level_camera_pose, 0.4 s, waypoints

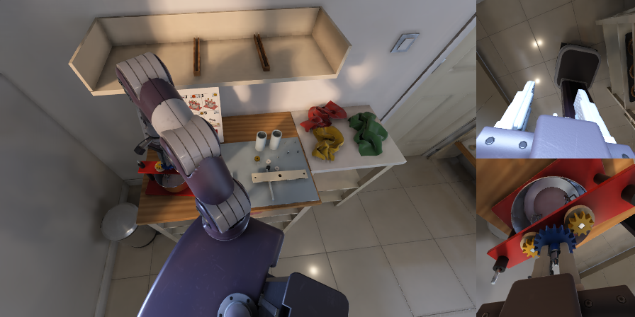R -299 699 422, -8 98 -19, 92 -1 -39, 14. L -392 603 -171, 0 100 0, 40 0 92, 60. Base. Head -67 58. Camera 896, 0 85 53, 100 0 0
R425675355492598481592499461014 L402651207500600500540500592060 B500500500 E500500

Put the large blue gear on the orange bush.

R426675355493598481592499461000 E501500
